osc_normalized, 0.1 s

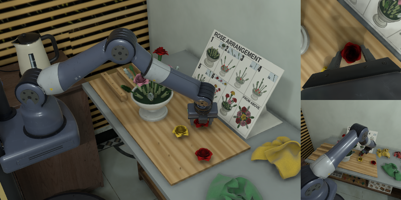R 623 -230 853, 21 37 -91, 87 -49 1, 62. Base. Camera -77 -1223 1841, 35 73 -58, 88 -47 -6

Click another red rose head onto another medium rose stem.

[-0.004, -0.001, 0.046, 0.000, 0.000, 0.000, 0.04, 0.000, 0.000, 0.000]
